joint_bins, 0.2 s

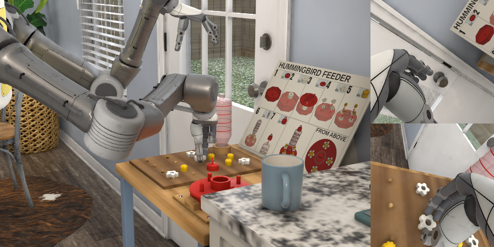R joints 48 43 -51 104 69 -60 -9, 635 -92 39, 0 0 -100, 37 93 0, 25, tips 15 29 134, 26 71 135, 7 69 135, -11 44 67. L joints 54 1 -1 105 -16 -111 -2, 699 213 312, 18 26 -95, -98 3 -18, 104, tips 9 10 133, 25 -112 135, 6 -113 135, -11 -113 131. Torso joints 724. Base. Camera 273 -1521 508, 21 95 -25, 98 -22 -1

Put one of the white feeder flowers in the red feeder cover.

125 143 137 144 128 124 143 25 127 128 129 128 128 128 128 128 128 128 129 127 128 128 128 128 128 128 128 255 128 128 128 128 128 128 128 128 128 128 128 128 128 128 128 128
